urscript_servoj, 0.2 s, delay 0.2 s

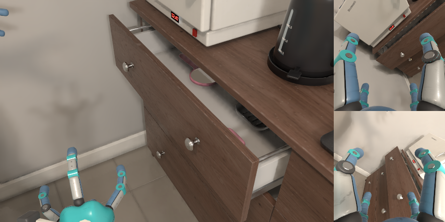R joints 48 34 9 143 89 -68 84, 397 -104 218, 24 97 -8, 97 -23 8, 116, tips 0 -65 124, 64 0 124, 0 64 124, -64 0 124. L joints 22 95 75 138 90 -97 147, 367 377 373, 96 1 -29, 2 -100 5, 126, tips 0 73 123, 73 0 123, 0 -73 123, -73 0 123. Torso joints 93. Camera 366 -495 671, 34 69 -64, 88 -47 -3
servoj([0.8293, 0.5952, 0.1648, 2.4978, 1.5521, -1.1950, 1.4709]) # right
rq_move(21) # right
set_thumb([0.000, -0.065, 0.124]) # right
set_index([0.064, 0.000, 0.124]) # right
set_middle([0.000, 0.064, 0.124]) # right
set_ring([-0.064, 0.000, 0.124]) # right
servoj([0.3920, 1.6634, 1.3085, 2.4033, 1.5676, -1.6904, 2.5609]) # left
rq_move(0) # left
set_thumb([0.000, 0.073, 0.123]) # left
set_index([0.073, 0.000, 0.123]) # left
set_middle([0.000, -0.073, 0.123]) # left
set_ring([-0.073, 0.000, 0.123]) # left
set_torso([0.093])

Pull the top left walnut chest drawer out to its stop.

servoj([0.8480, 0.6255, -0.0039, 2.5082, 1.2181, -1.1353, 1.6265]) # right
rq_move(73) # right
set_thumb([0.000, -0.054, 0.123]) # right
set_index([0.048, 0.000, 0.124]) # right
set_middle([0.000, 0.048, 0.124]) # right
set_ring([-0.048, 0.000, 0.124]) # right
servoj([0.3917, 1.6614, 1.3081, 2.4022, 1.5666, -1.6899, 2.5586]) # left
